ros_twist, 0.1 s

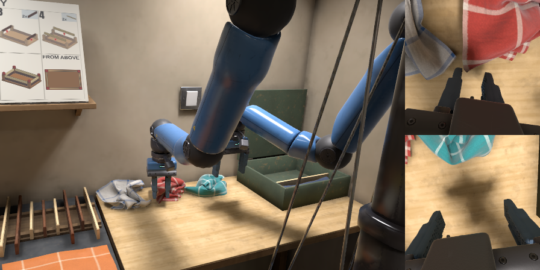R 499 -16 133, 9 0 -100, 1 -100 0, 94. L 583 196 45, 0 0 -100, -25 -97 0, 33. Base. Camera -424 577 549, 85 -45 -26, -45 -89 5

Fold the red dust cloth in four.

right_twist: {linear: {x: 0.000, y: 0.000, z: 0.000}, angular: {x: 0.00, y: 0.00, z: 0.00}}
right_gripper: {position: 0.094}
left_twist: {linear: {x: 0.025, y: 0.014, z: -0.080}, angular: {x: 0.00, y: 0.00, z: 0.00}}
left_gripper: {position: 0.033}
cmd_vel: {linear: {x: 0.000, y: 0.000}, angular: {z: 0.00}}
